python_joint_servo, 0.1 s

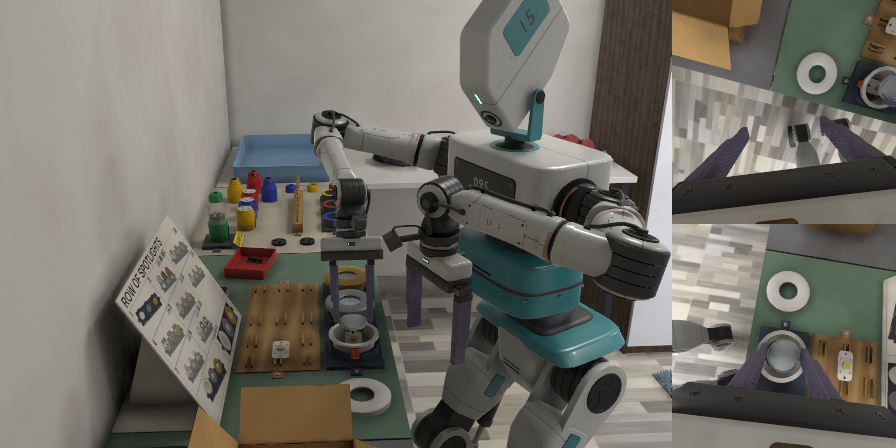R joints 105 38 -108 118 -89 55 13, 418 -49 92, 15 34 -93, 92 -39 0, 58. L joints 103 52 -88 118 103 -97 66, 388 209 169, 0 0 -100, 0 -100 0, 128. Torso joints 296. Base. Camera 980 1077 778, -39 -85 -36, -90 43 -1
right.servo_j([1.827, 0.670, -1.889, 2.068, -1.551, 0.965, 0.221])
right.gripper.move(0.058)
left.servo_j([1.794, 0.911, -1.537, 2.052, 1.792, -1.692, 1.158])
left.gripper.move(0.128)
torso.move(0.296)
base.move(0.000, 0.000, 0.000)

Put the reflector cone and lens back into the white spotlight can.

right.servo_j([1.814, 0.670, -1.898, 2.070, -1.570, 0.957, 0.227])
right.gripper.move(0.053)
